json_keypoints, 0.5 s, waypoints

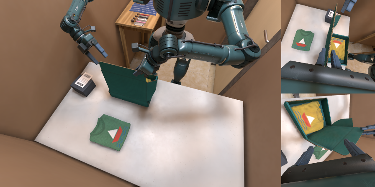R 491 -243 309, 9 71 -70, -12 70 70, 100. L 509 -5 350, 9 -57 -82, -99 -13 -2, 18. Base. Camera 835 209 832, -42 -26 -87, -47 88 -4
{"right": {"points": [480.3, -328.0, 392.7, 498.5, -284.8, 267.0, 484.4, -200.6, 351.0]}, "left": {"points": [497.4, 63.2, 448.5, 489.7, -7.1, 349.7, 527.6, -2.1, 350.5]}, "base": [0.0, 0.0, 0.000]}

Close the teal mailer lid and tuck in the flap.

{"right": {"points": [480.1, -328.0, 392.7, 498.2, -284.8, 267.0, 484.1, -200.6, 351.1]}, "left": {"points": [495.5, 47.6, 425.7, 497.2, -21.4, 326.6, 523.7, -17.8, 328.3]}, "base": [0.0, 0.2, 0.001]}
